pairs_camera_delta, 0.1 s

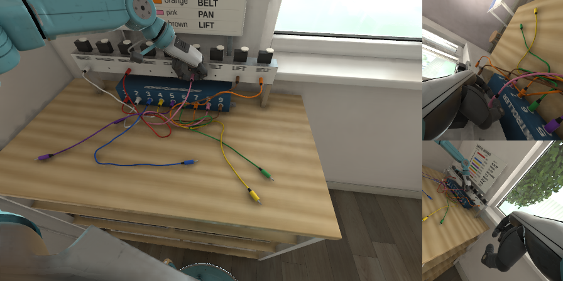R 401 34 215, -15 40 90, -26 -90 35, 10, tips 17 29 106, 18 65 107, 6 44 74. L -59 -198 574, 4 36 93, -99 -10 8, 2, tips 23 -35 106, 18 -59 109, 6 -45 63. Base. Camera 446, 0 -61 -79

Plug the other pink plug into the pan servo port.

R: position x=+0 y=+0 z=+0 grip=+1 thumb thumb_x=+0 thumb_y=+0 thumb_z=+0 index index_x=+0 index_y=+0 index_z=+0 middle middle_x=+0 middle_y=+0 middle_z=+0 | L: position x=+1 y=+2 z=-2 rotation rx=-2.5 ry=-0.7 rz=-0.1 grip=+4 thumb thumb_x=+1 thumb_y=+4 thumb_z=+0 index index_x=+0 index_y=-3 index_z=-1 middle middle_x=+0 middle_y=+0 middle_z=+0 | base forward=+0 left=+0 turn_left=+0.0
